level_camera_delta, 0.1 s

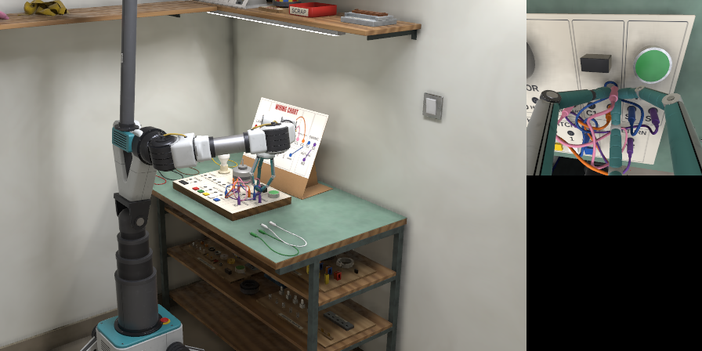R -21 1049 2747, -18 98 2, 14 5 -99, 6, tips 0 -11 199, 7 7 199, -4 5 197. Base. Camera 1935, 0 34 94, 100 0 0

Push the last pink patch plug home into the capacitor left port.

R510500489500500500494t500512496i487489493m508493496 B500500500
